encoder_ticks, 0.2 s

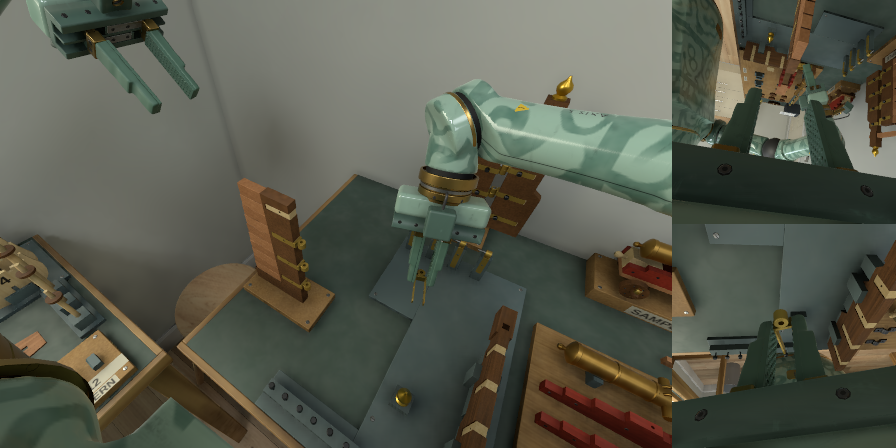R joints 112 -3 -103 70 -96 114 20, 451 45 139, -36 -9 -93, 21 -98 1, 16. L joints 95 82 -47 97 -93 137 71, 386 371 357, -5 -70 -71, 100 -7 0, 40. Torso joints 238. Base. Camera 181 39 485, 62 34 -71, 48 -88 0
3319,2014,877,2841,958,3341,2278,16,3127,2985,1512,3147,995,3611,2853,40,238,0,0,2048

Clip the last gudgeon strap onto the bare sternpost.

3293,2048,954,2889,954,3311,2514,0,3126,2986,1511,3148,996,3609,2853,40,238,0,0,2048
